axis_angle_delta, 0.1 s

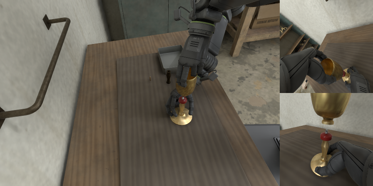R 548 45 768, -4 59 -80, 98 19 9, 47, tips 20 9 104, 20 62 105, 8 75 104, -9 34 52, -18 33 47. L 548 49 953, -1 0 -100, -43 -90 1, 48, tips 13 -7 105, 19 -67 105, 5 -68 105, -8 -36 47, -19 -35 43. Camera 625 433 1316, 11 -66 -74, -99 -5 -10

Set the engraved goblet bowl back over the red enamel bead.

right position: 0.0 0.1 -1.1; rotation: -0.81 0.48 -0.32 0.9; gripper: 3.3; thumb: -0.7 0.7 -0.1; index: 0.0 0.4 0.0; middle: -0.3 -0.8 0.0; ring: 0.0 0.0 -0.2; little: 0.0 0.0 -0.1
left position: 0.2 -0.1 -0.7; rotation: 0.01 0.01 1.00 5.1; gripper: 3.3; thumb: 0.0 -2.9 -0.5; index: -0.1 1.4 -0.2; middle: 0.0 1.4 -0.4; ring: -0.1 0.0 0.0; little: 0.0 0.0 0.0
